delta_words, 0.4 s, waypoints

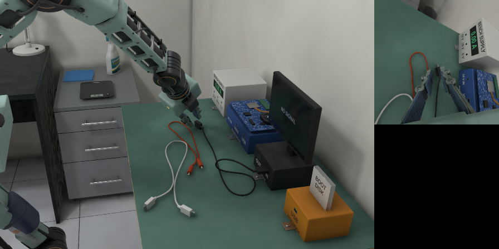R 19 540 1047, 23 77 60, 68 -57 47, 22. Base. Camera 587, 0 47 88, 100 -1 0

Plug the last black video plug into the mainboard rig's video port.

R right 9 down 19 away 5 tipaway 0 B500500500
